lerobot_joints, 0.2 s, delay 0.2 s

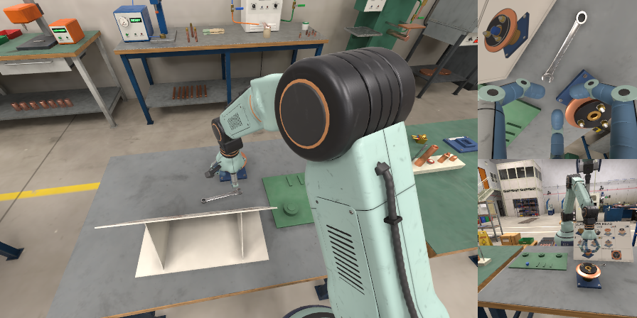R joints -17 27 101 -6 40 15, 500 142 974, 11 -1 -99, 99 11 11, 38, tips 0 -27 133, 23 14 133, -23 14 132. Torso joints 299. Base. Camera 49 195 1551, 67 -13 -73, -18 -98 0
{"j1.pos": -16.6, "j2.pos": 27.4, "j3.pos": 101.1, "j4.pos": -6.1, "j5.pos": 39.8, "j6.pos": 14.9, "grip.pos": 27, "thumb_x.pos": 0.0, "thumb_y.pos": -26.9, "thumb_z.pos": 132.7, "index_x.pos": 23.2, "index_y.pos": 13.6, "index_z.pos": 132.8, "middle_x.pos": -23.4, "middle_y.pos": 13.6, "middle_z.pos": 132.4, "t1.pos": 299.0, "forward.pos": 0.0, "left.pos": 0.0, "turn_left.pos": 0.0}

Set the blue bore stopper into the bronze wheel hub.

{"j1.pos": -6.1, "j2.pos": 20.5, "j3.pos": 111.6, "j4.pos": -7.1, "j5.pos": 27.3, "j6.pos": 5.8, "grip.pos": 27, "thumb_x.pos": 0.0, "thumb_y.pos": -26.6, "thumb_z.pos": 132.7, "index_x.pos": 23.4, "index_y.pos": 13.6, "index_z.pos": 132.8, "middle_x.pos": -22.9, "middle_y.pos": 13.9, "middle_z.pos": 132.3, "t1.pos": 298.9, "forward.pos": 0.1, "left.pos": 0.0, "turn_left.pos": 0.0}
